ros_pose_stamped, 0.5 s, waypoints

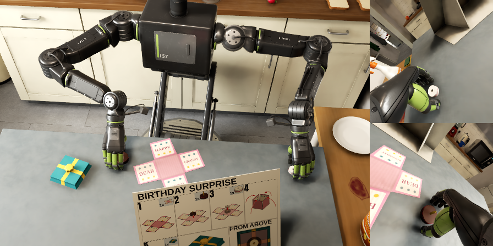R 506 -124 855, 0 0 -100, 99 13 0, 66, tips 15 6 125, 21 86 126, 4 87 125, -12 88 122, -27 90 109. L 446 495 857, 1 1 -100, -96 -28 -1, 49, tips 15 -15 124, 21 -78 126, 4 -79 125, -12 -78 122, -27 -81 110. Base. Camera 1290 237 2030, -64 -10 -76, -17 99 1
right_pose: {position: {x: 0.5060, y: -0.1244, z: 0.8546}, orientation: {x: -0.659, y: -0.752, z: 0.002, w: 0.001}}
right_gripper: {position: 0.0655}
right_thumb: {thumb_x: 0.0153, thumb_y: 0.0063, thumb_z: 0.1247}
right_index: {index_x: 0.0209, index_y: 0.0864, index_z: 0.1256}
right_middle: {middle_x: 0.0041, middle_y: 0.0872, middle_z: 0.1250}
right_ring: {ring_x: -0.0124, ring_y: 0.0883, ring_z: 0.1217}
right_little: {little_x: -0.0274, little_y: 0.0896, little_z: 0.1088}
left_pose: {position: {x: 0.4464, y: 0.4952, z: 0.8574}, orientation: {x: -0.799, y: 0.601, z: 0.002, w: 0.007}}
left_gripper: {position: 0.0485}
left_thumb: {thumb_x: 0.0148, thumb_y: -0.0151, thumb_z: 0.1245}
left_index: {index_x: 0.0209, index_y: -0.0785, index_z: 0.1255}
left_middle: {middle_x: 0.0040, middle_y: -0.0788, middle_z: 0.1254}
left_ring: {ring_x: -0.0125, ring_y: -0.0784, ring_z: 0.1218}
left_little: {little_x: -0.0274, little_y: -0.0808, little_z: 0.1095}
base: {forward: 0.0000, left: 0.0000, turn_left: 0.000}

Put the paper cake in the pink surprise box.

right_pose: {position: {x: 0.5055, y: -0.1245, z: 0.8535}, orientation: {x: -0.659, y: -0.752, z: 0.003, w: 0.002}}
right_gripper: {position: 0.0426}
right_thumb: {thumb_x: 0.0154, thumb_y: 0.0180, thumb_z: 0.1247}
right_index: {index_x: 0.0207, index_y: 0.0754, index_z: 0.1256}
right_middle: {middle_x: 0.0040, middle_y: 0.0753, middle_z: 0.1260}
right_ring: {ring_x: -0.0124, ring_y: 0.0748, ring_z: 0.1217}
right_little: {little_x: -0.0273, little_y: 0.0756, little_z: 0.1091}
left_pose: {position: {x: 0.4467, y: 0.4950, z: 0.8575}, orientation: {x: -0.799, y: 0.601, z: 0.003, w: 0.005}}
left_gripper: {position: 0.0226}
left_thumb: {thumb_x: 0.0148, thumb_y: -0.0281, thumb_z: 0.1245}
left_index: {index_x: 0.0209, index_y: -0.0652, index_z: 0.1255}
left_middle: {middle_x: 0.0040, middle_y: -0.0654, middle_z: 0.1254}
left_ring: {ring_x: -0.0125, ring_y: -0.0651, ring_z: 0.1219}
left_little: {little_x: -0.0274, little_y: -0.0698, little_z: 0.1095}
base: {forward: -0.0005, left: 0.0005, turn_left: 0.000}
